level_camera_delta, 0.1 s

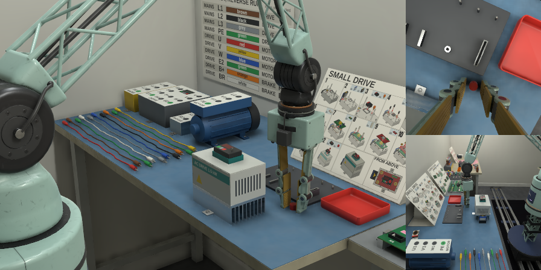R 215 709 1443, 0 100 0, 75 0 -66, 36. Base. Camera 734, -1 34 94, 100 3 0

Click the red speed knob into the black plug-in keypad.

R500500500500500500475
